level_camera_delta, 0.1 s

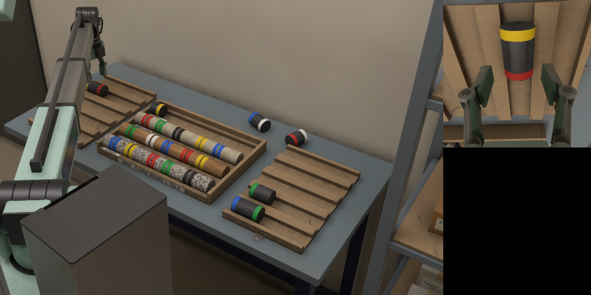R -441 1018 1790, 0 100 0, 56 0 83, 60. Base. Camera 1082, 1 60 80, 100 -1 0

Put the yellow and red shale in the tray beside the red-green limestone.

R493502505500500500500 B500500500
